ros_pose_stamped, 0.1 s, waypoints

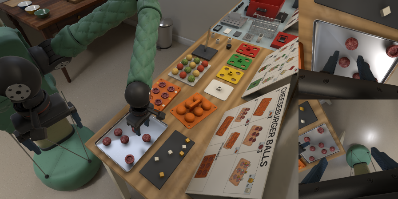R 637 77 1139, 0 0 -100, 0 -100 0, 110. L 652 342 917, 0 1 -100, 20 -98 -1, 46. Base. Camera 1010 108 1579, -52 41 -75, 65 76 -4
right_pose: {position: {x: 0.6372, y: 0.0773, z: 1.1389}, orientation: {x: 1.000, y: 0.000, z: -0.001, w: 0.002}}
right_gripper: {position: 0.1100}
left_pose: {position: {x: 0.6518, y: 0.3420, z: 0.9168}, orientation: {x: -0.995, y: -0.102, z: 0.000, w: 0.004}}
left_gripper: {position: 0.0455}
base: {forward: 0.0000, left: 0.0000, turn_left: 0.000}

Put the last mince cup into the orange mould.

right_pose: {position: {x: 0.6372, y: 0.0772, z: 1.1388}, orientation: {x: 1.000, y: 0.000, z: -0.001, w: 0.001}}
left_pose: {position: {x: 0.7055, y: 0.2356, z: 0.9128}, orientation: {x: -0.995, y: -0.098, z: 0.001, w: 0.000}}
base: {forward: 0.0003, left: -0.0002, turn_left: 0.001}
